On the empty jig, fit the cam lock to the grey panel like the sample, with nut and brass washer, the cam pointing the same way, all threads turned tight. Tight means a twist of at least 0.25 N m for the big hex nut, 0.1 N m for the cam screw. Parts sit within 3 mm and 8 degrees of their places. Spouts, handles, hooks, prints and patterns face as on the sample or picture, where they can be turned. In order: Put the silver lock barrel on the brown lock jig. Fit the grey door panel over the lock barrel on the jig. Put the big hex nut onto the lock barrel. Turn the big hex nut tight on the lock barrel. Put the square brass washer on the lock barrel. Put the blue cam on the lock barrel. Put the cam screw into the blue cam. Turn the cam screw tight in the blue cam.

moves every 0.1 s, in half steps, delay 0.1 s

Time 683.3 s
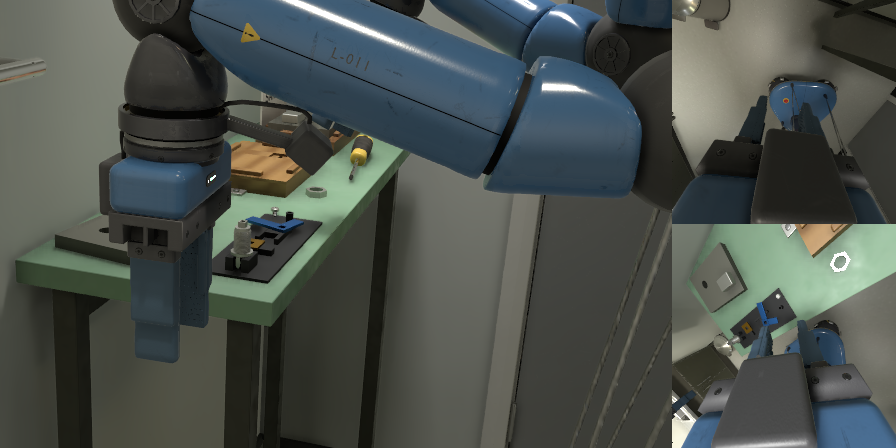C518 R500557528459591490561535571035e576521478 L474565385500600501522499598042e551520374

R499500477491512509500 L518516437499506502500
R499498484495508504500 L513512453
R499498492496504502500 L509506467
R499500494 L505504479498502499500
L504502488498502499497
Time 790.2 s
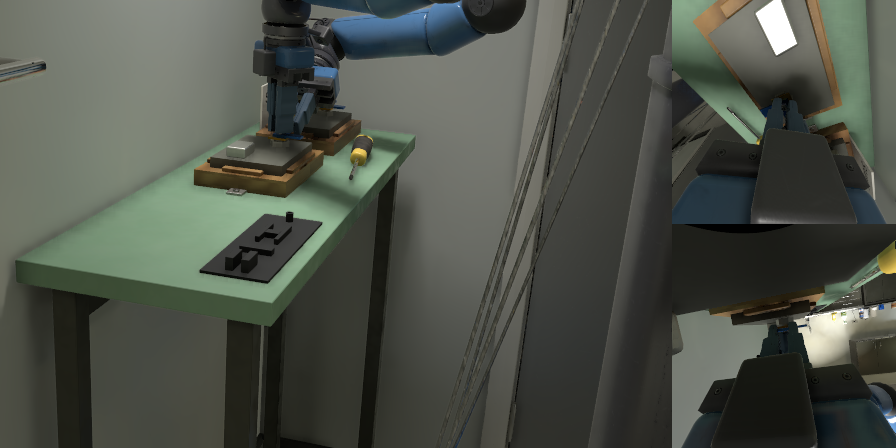C518 R484573597475550417596500471015e561519602 L482573588500600500443500582009e531503526

L500500500500612500500
L500500500500616500500
L500500500500616500500
L500500500500616500500
L500500500500616500500
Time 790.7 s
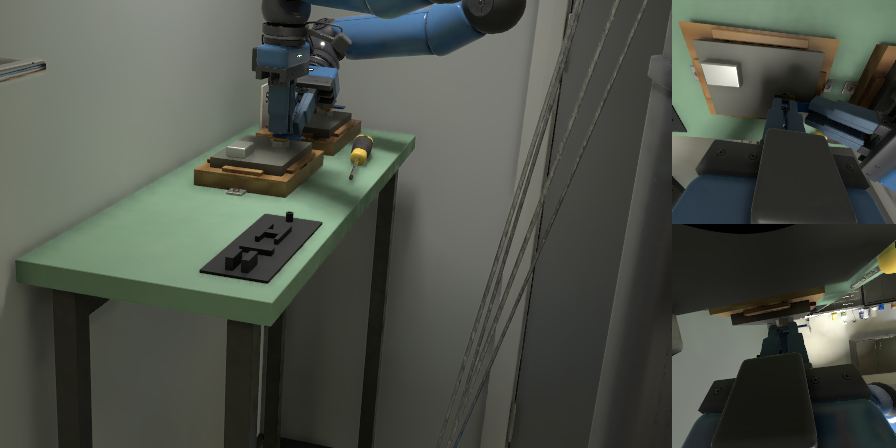C518 R484573597475550417596500471015e561519602 L482573588500600500545500589009e531504526

L500500500500616500500
L500500500500616500500
L500500500500616500500
L502500501500616500500
L502500501500616500500
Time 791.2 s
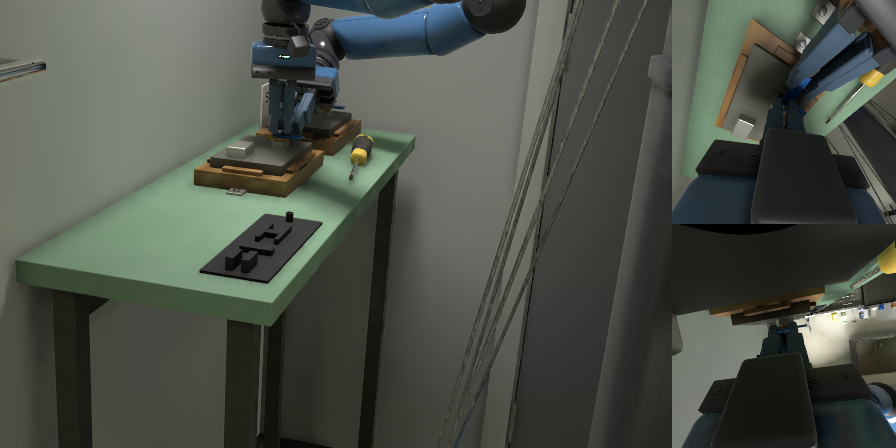C518 R484573597475550417596500471015e561519602 L482573588500600500600500499009e531504526

L500500500500616500500
L500500500500616500500
L500500500500616500500
L500500500500616500500
L500500500500616500500
